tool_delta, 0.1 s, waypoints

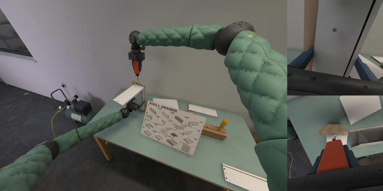R -49 329 743, 1 100 1, 93 0 -36, 42. L -42 646 737, 57 0 82, 82 0 -57, 100. Base. Camera 801, 0 63 78, 100 0 0

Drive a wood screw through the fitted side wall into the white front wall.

R500501493500499500490 L501500500499500500490 B500501500
